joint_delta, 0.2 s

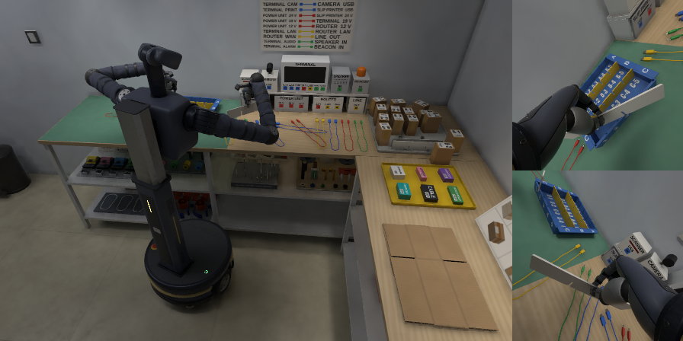R joints 54 36 -34 104 69 -87 -7, 554 -141 196, 4 2 -100, 60 80 4, 0, tips 16 40 124, 17 54 126, 6 45 63, -10 43 56, -22 42 50. L joints 121 80 -115 126 73 -69 49, 460 331 198, -8 1 -100, -100 0 8, 0, tips 15 -41 124, 16 -54 125, 6 -45 63, -10 -43 56, -22 -42 51. Torso joints 680. Base. Camera -921 -1045 1091, 67 40 -62, 49 -87 -3

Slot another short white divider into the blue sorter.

R499501501501500500500500t501509497i501491497m500500501r500499500l501500500 L500500500501500499501500t500492497i501509497m500500500r500500500l500500500 B500500573
